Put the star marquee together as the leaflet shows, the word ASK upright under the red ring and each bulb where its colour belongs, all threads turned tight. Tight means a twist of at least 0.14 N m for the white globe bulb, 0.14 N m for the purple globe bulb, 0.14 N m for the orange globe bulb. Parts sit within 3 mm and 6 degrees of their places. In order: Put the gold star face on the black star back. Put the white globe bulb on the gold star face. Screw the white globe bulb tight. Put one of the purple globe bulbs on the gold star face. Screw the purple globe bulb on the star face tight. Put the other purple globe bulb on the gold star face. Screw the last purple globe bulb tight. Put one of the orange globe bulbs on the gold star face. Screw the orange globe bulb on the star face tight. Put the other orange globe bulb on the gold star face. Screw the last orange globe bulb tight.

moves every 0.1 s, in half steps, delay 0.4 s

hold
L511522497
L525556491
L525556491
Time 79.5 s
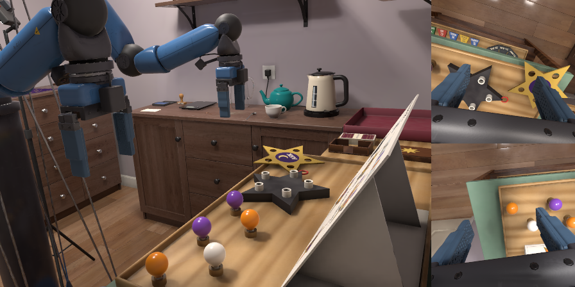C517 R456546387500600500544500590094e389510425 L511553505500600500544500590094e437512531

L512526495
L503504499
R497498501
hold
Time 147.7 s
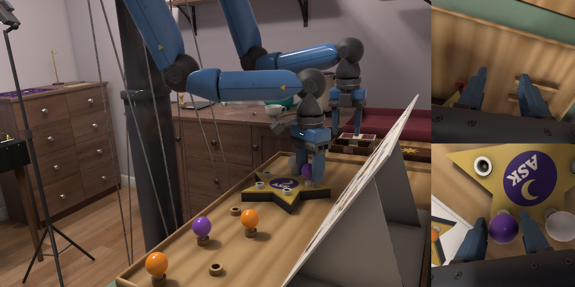C517 R556589463500600500438500578049e479520482 L592574504499600500589500455048e533521557

R500500500500382500500
R500500500501382498500
R500498500501382498500
R500498500498392499496
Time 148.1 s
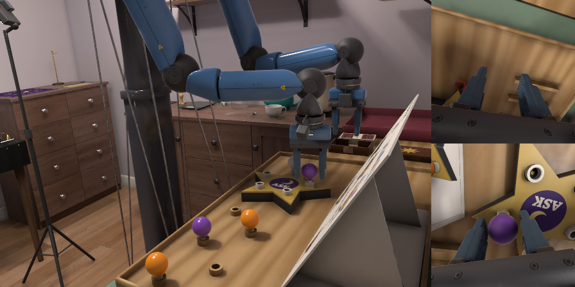C517 R556588463500600500400500500049e479520482 L592574504499600500589500455048e533521557

R499500502498434499500
R499500502500476500500
hold
hold
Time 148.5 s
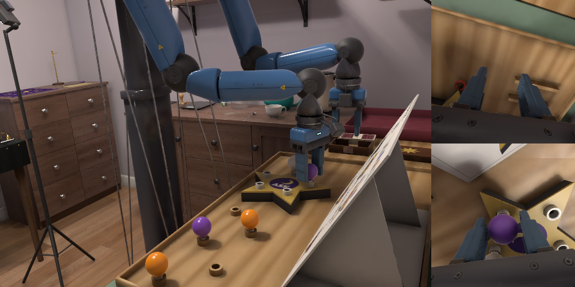C517 R556588463500600500437500422049e479520482 L592574504499600500589500455048e533521557

R500500500500502500496
hold
R500500500500500500496
hold
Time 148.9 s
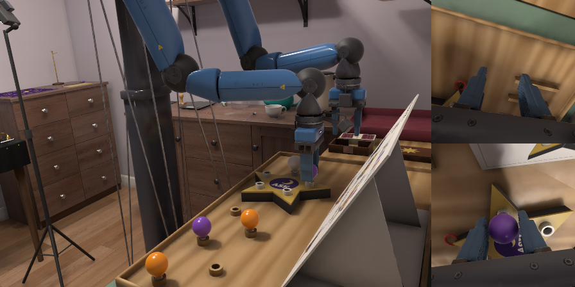C517 R556588463500600500454500411045e479520482 L592574504499600500589500455048e533521557

R500500500500500500496
hold
R500500500500500500496
R500500500500508500500
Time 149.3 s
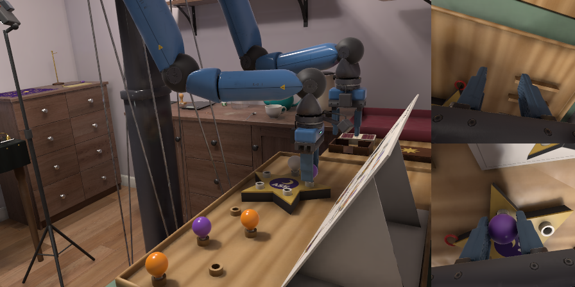C517 R556588463500600500453500411039e479520482 L592574504499600500589500455048e533521557

R500500500500550500500
R500500500500594500500
R500500500500612500500
R500500500500616500500
R500500500500618500500
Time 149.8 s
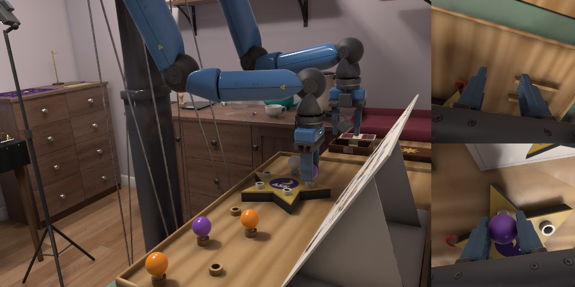C517 R556589463500600500439500420039e479520482 L592574504499600500589500455048e533521557

R500500500500618500500
R500500500500618500500
R500500500500616500500
R500500500500616500500
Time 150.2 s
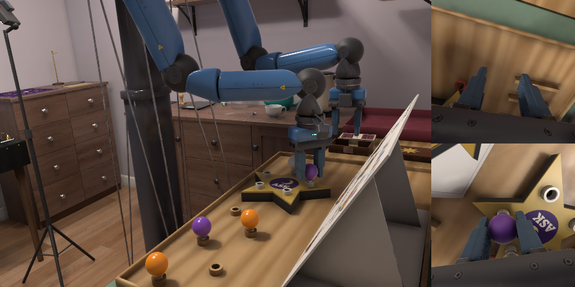C517 R556589463500600500400500495039e479520482 L592574504499600500589500455048e533521557

R500500500500618500500
R500502500500618500500
R500502500500618500500
R500502500500618500500
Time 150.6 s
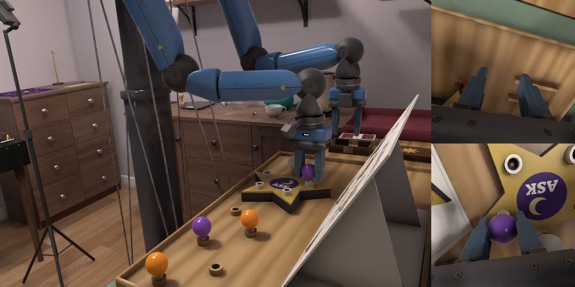C517 R556589463500600500434500575039e479520482 L592574504499600500589500455048e533521557

R500502500500616500500
R500502500500616500500
R500502500500618500500
R500502500500618500500
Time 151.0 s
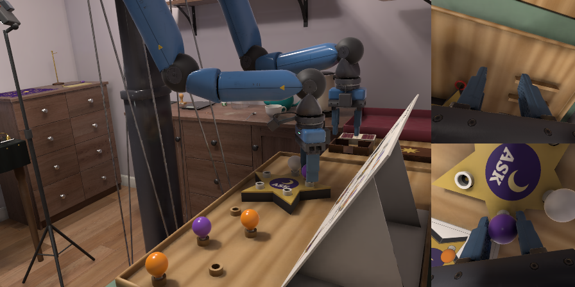C517 R556589463500600500518500598039e479520482 L592574504499600500589500455048e533520557

R500502500500618500500
R500502500500618500500
R500502500500616500500
R500502500500618500500
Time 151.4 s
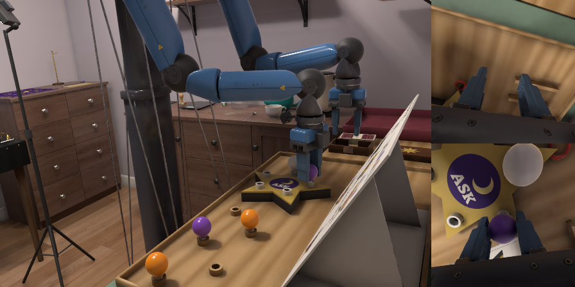C517 R556589463500600500588500548039e479520482 L592574504499600500589500455048e533521557

R500502500500618500500
R500502500500616500500
R500502500500618500500
R500502500500618500500
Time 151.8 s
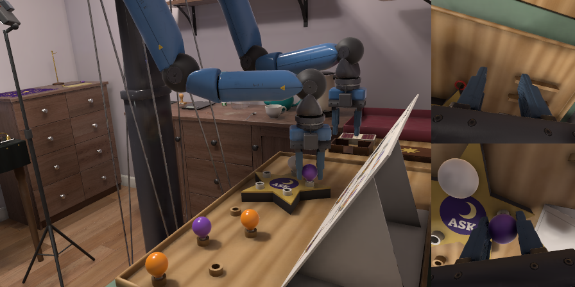C517 R556589463500600500592500461039e479520482 L592574504499600500589500455048e533521557

R500502500500610500510
R500502500500568500500
hold
hold
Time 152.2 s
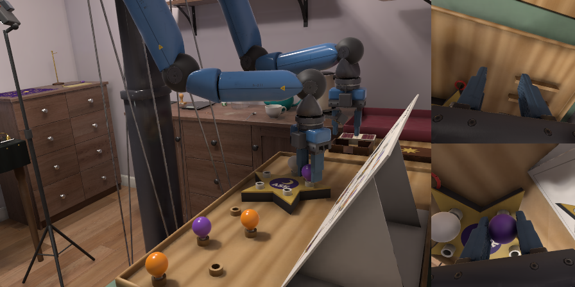C517 R556589463500600500527500404039e479520482 L592574504499600500589500455048e533521557

R500502500500500500500
hold
R500498500500492500500
R500498500500450500500
